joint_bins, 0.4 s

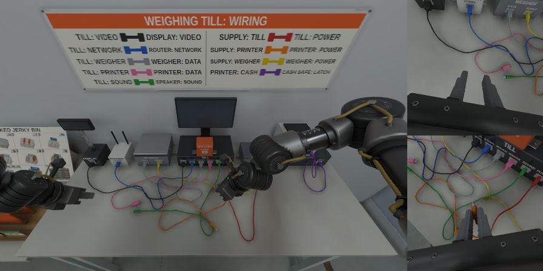R joints 90 24 -113 126 -47 -34 -51, 448 -58 128, 32 39 -86, 78 -63 0, 10. L joints 107 80 -125 133 -54 -26 -56, 408 424 150, 41 -7 -91, -17 -99 0, 30. Torso joints 785. Base. Head 0 42. Camera 134 0 687, 74 0 -67, 0 -100 0

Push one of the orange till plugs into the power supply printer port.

131 175 120 132 134 124 129 0 128 128 128 128 128 128 128 69 128 128 128 128 128 128
